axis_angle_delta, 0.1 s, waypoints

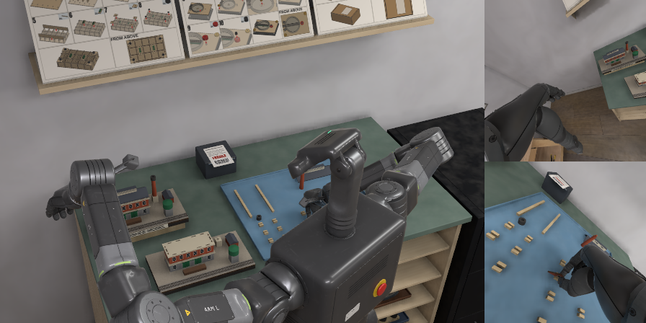R 372 -410 26, 5 -2 -100, 92 -38 5, 0, tips 15 38 124, 16 53 125, 6 44 73, -10 40 65, -21 39 59. L 381 395 501, 0 0 -100, -100 0 0, 96, tips 15 12 123, 21 -106 124, 4 -106 125, -13 -107 122, -28 -104 102. Base. Camera -587 888 1454, 56 -57 -60, -71 -71 1

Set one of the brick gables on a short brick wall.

right position: 0.1 0.0 1.5; rotation: 0.26 0.70 -0.66 0.8; thumb: 0.1 0.9 -0.3; index: 0.2 -0.9 -0.3; middle: 0.0 0.0 -0.4; ring: 0.0 0.0 -0.4; little: 0.0 0.0 -0.4
left position: 0.0 0.0 0.0; rotation: 0.09 -0.98 0.15 0.1
base: 0.0 0.0 0.0
